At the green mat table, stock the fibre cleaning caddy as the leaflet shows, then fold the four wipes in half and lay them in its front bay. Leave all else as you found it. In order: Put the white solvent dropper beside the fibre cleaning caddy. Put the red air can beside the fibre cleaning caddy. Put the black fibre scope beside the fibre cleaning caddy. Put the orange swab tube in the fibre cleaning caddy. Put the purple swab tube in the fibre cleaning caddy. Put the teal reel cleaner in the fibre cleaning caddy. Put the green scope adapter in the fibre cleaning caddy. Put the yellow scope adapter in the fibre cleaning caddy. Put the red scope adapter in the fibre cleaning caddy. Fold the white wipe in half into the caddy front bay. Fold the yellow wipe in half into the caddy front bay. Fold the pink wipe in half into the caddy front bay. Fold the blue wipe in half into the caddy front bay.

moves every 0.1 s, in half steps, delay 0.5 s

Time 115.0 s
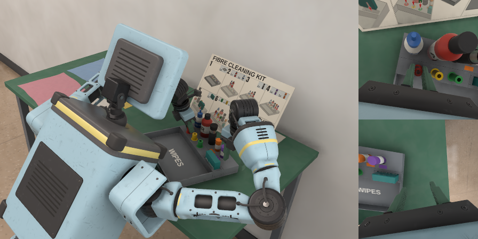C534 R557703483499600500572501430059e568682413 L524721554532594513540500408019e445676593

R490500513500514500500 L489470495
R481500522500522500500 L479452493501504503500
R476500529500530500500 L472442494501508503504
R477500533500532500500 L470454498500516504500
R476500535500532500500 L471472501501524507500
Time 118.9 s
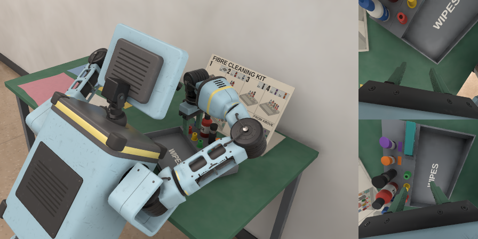C534 R522703528500600500430500428059e559659462 L491703560500600500430500429059e428670600

B494521500
B493524500
B493526499
B493528499
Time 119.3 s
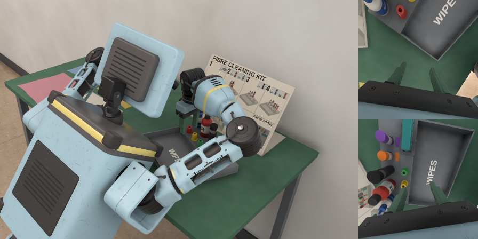C534 R518703531500600500430500428059e554659464 L486703562500600500430500429059e423670602

B492529500
B491531500
B491533499
B490535499
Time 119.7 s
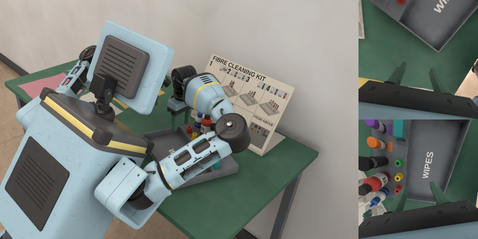C534 R509703536500600500430500429059e545659469 L477703567500600500430500429059e414670607

B490537499
B490538499
B490538499
B489538500
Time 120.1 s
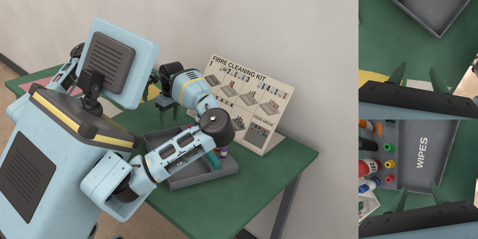C534 R497703542500600500430500429059e533659476 L465703574500600500430500429059e402670614

B489538500
B489539499
B489540499
B489539499
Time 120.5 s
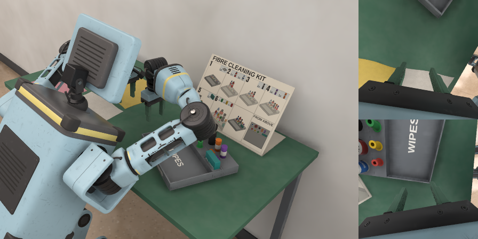C534 R485703549500600500430500429059e521659482 L453703581500600500429500429059e391670621

B490538499
B490538499
R502500501 B490537500
B490535500
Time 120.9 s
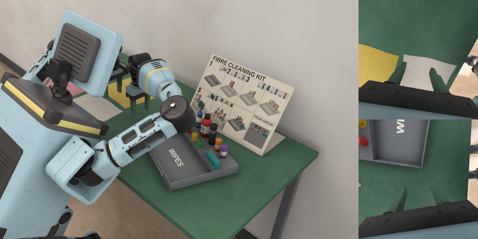C534 R467703559500600500430500429059e502659493 L436703590500600500429500429059e371670632

B491534499
B491532499
B492531499
B492529500
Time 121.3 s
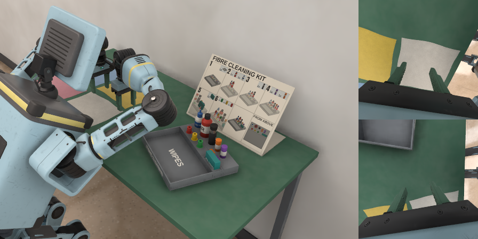C534 R452703567500600500429500429059e487659501 L421703599500600500429500429059e357670640

B492527500
B493524499
B494522499
B495520500
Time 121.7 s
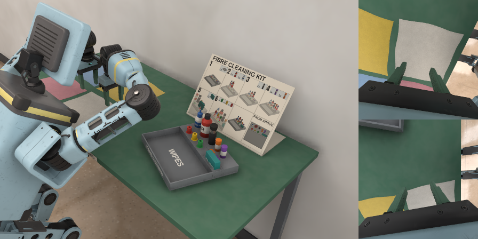C534 R439703575500600500429500429059e474659508 L408703607500600500429500430059e344670648

B496517500
B496514500
B497512500
B497509500
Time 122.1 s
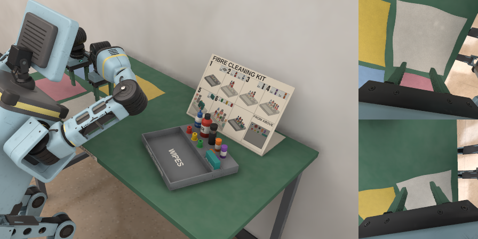C534 R429703580500600500429500429059e464659513 L397702612500600500429500430059e335670653

B498506499
hold
hold
hold
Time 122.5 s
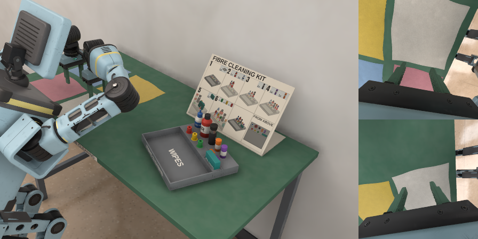C534 R423703584500600500429500429059e458659517 L391703616500600500429500430059e329670657

hold
hold
R498514499 L498514499
R498530499 L499530497
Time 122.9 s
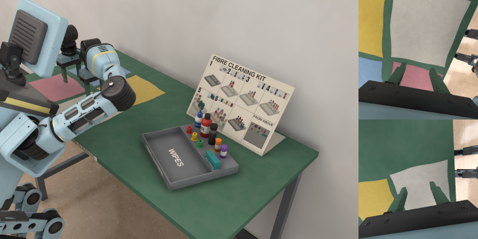C534 R420703585500600500429500430059e457659518 L389703617500600500429500430059e327670657

R498548499500498500500 L497548497500498500500
R496564498 L497564497
R496570498 L495570498498498499500
R496570498e510524502 L496570498e494532513
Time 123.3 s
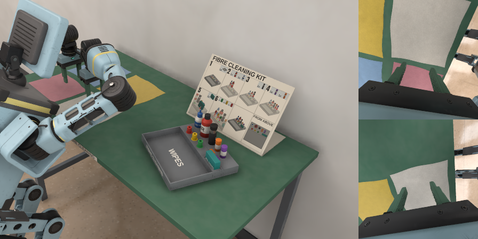C534 R421703585500600500429500430059e457659517 L389703617500600500429500430059e327670657

R498564499 L499564497
R498554499 L499556497
R500542500 L498542499
R500528500 L500528500
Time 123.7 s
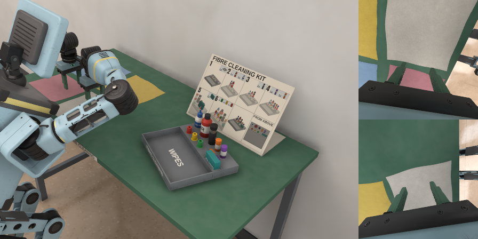C534 R420713585500600500430500429059e459664518 L389712616500600501429500429059e327675659

R501514498 L500514500
R500504500
R500500500500498500500
hold
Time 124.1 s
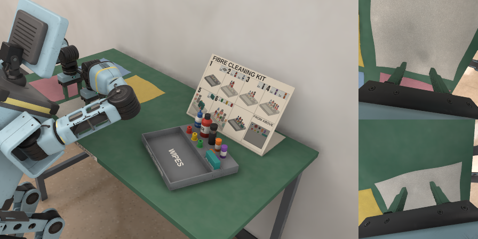C534 R420728585500600500430500429059e461670520 L388728616500600500430500429059e326684662

R500500500
L500500500
R500502500 L500502500
R500506500 L500506500
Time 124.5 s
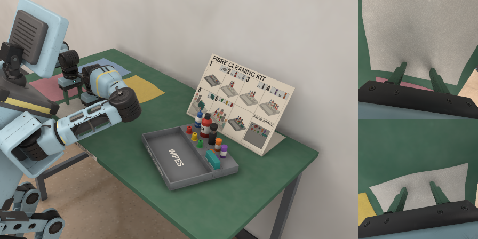C534 R420731585500600500430500429059e462671520 L388731616500600500430500429059e326685662

R500508500 L500506500
R500506500 L500506500
R500506500 L500506500
L500506500
R500502500
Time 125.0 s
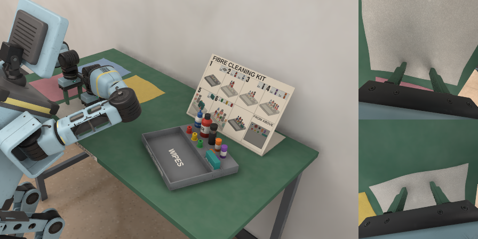C534 R420731585500600500430500428059e462672520 L388731616500600500430500429059e326685662

R500502500
hold
hold
L500502500
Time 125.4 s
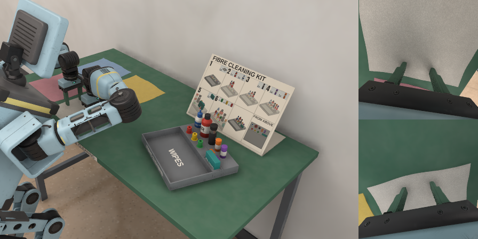C534 R420732585500600500430500428059e462672520 L388732616500600500430500429059e326686662

R500504500 L500504500
R500506500 L500506500
L500508500
hold
L500506500
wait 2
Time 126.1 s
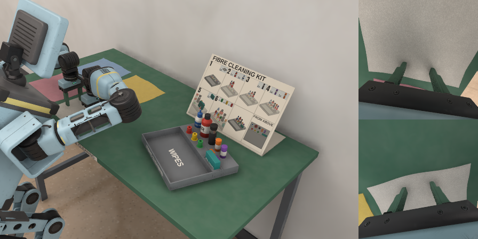C534 R420732585500600500430500428059e462672520 L388733616500600500430500429059e326686662

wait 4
R500504500500500500495 L500506500500500500494
hold
R500506500
hold
R500506500500500500493 L501506503500500500493
hold
hold
